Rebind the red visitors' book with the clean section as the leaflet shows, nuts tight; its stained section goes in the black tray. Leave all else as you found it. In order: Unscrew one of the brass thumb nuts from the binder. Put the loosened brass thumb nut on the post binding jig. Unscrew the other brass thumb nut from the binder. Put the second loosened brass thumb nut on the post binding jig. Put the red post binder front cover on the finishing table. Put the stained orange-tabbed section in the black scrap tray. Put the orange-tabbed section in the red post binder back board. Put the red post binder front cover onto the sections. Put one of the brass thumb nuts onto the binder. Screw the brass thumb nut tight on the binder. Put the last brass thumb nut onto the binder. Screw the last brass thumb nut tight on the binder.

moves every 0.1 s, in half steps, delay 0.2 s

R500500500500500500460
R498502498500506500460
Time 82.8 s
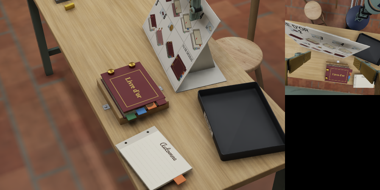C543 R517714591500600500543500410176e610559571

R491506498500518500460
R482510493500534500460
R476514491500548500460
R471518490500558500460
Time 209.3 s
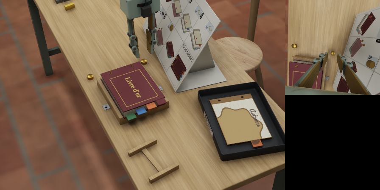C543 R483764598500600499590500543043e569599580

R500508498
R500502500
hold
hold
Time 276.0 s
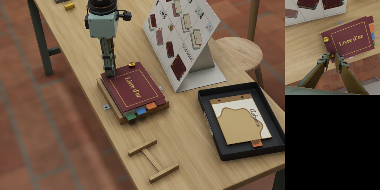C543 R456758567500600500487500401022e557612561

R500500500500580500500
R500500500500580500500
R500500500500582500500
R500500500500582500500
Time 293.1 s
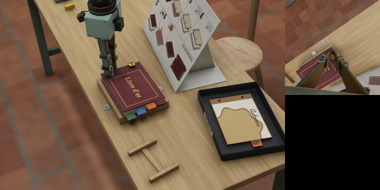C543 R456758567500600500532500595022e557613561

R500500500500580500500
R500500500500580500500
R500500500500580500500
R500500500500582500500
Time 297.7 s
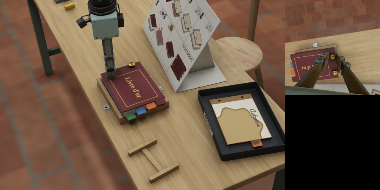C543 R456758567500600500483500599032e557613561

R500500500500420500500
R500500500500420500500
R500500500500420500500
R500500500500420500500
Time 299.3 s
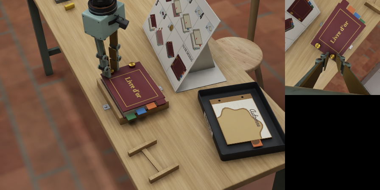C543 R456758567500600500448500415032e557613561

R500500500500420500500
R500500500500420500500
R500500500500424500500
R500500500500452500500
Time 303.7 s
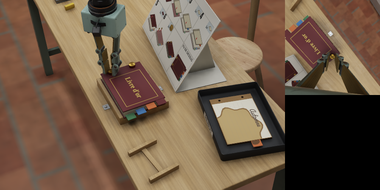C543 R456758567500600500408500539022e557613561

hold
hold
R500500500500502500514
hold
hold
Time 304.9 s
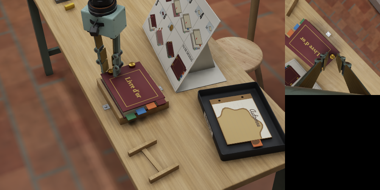C543 R456758567500600500412500547036e557613561

R500444500500500500540
R500428500500500500540
R500418500500500500540
R502420500500500498531
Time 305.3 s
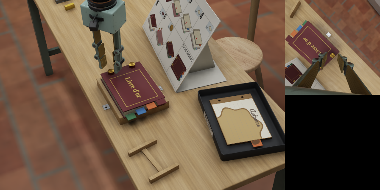C543 R456754567500600500412500547048e559609561

R500432500
R500446500
R498462500
R500474500
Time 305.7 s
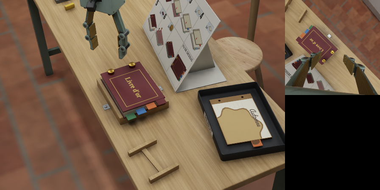C543 R456735567499600500412499547100e564602560

R500490500
hold
hold
R500500500
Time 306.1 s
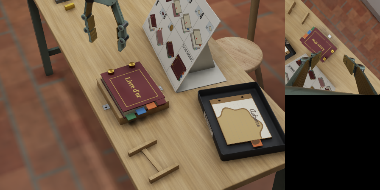C543 R456728567500600500412500547100e565600560

hold
hold
hold
hold
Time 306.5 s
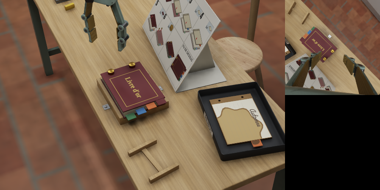C543 R456729567500600500412500547100e565600560

hold
hold
hold
hold
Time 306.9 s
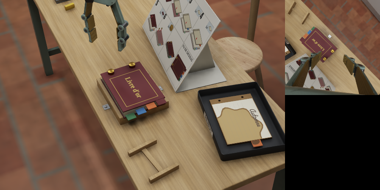C543 R456729567500600500412500547100e565600560

hold
hold
hold
hold
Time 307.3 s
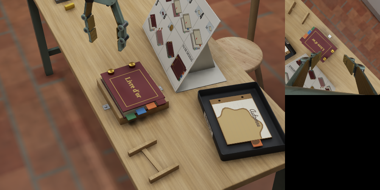C543 R456729567500600500412500547100e565600560

done
